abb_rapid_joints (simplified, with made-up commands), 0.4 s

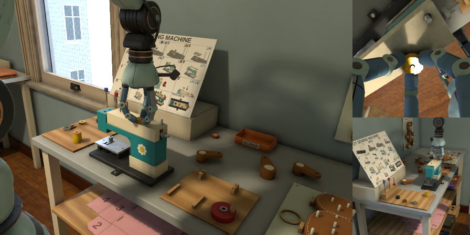R joints -5 9 122 -1 41 166, 374 31 164, 0 0 -100, -94 -34 0, 19, tips 0 -17 145, 16 9 145, -15 8 145. Torso joints 271. Base. Camera -125 -429 435, 76 53 -37, 58 -81 5
MoveAbsJ [-4.7,9.4,122.0,-1.1,40.6,165.5], v10, fine, tool0;
g_MoveTo 18.6;
Set_thumb [0.0,-16.6,145.3];
Set_index [16.1,8.6,145.3];
Set_middle [-14.7,8.5,144.7];
Set_torso [271.1];
Set_base [0.0,0.0,0.0];

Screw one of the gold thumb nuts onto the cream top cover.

MoveAbsJ [-4.4,8.9,122.8,-1.1,40.3,161.2], v10, fine, tool0;
g_MoveTo 22.2;
Set_thumb [0.0,13.1,125.4];
Set_index [-20.0,-11.4,114.4];
Set_middle [19.1,-10.6,115.8];
Set_base [0.0,0.1,0.0];
